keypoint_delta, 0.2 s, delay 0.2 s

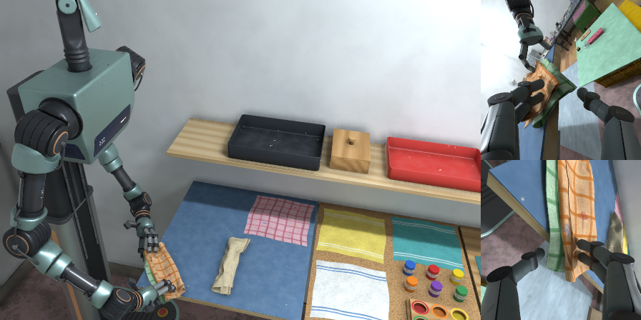R -232 1201 935, 44 63 64, 61 -73 30, 50, tips 0 -34 145, 12 33 146, -12 34 147. L -320 1205 1127, 27 30 -92, -51 85 13, 50, tips 0 34 146, 12 -33 146, -12 -33 147. Base. Camera 1975, 1 56 83, 100 -2 0

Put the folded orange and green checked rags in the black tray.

R498502501506498500499503497t500500500i500500500m500494499 L500504501510484496493509501t500500500i500499500m500511498 B500500500
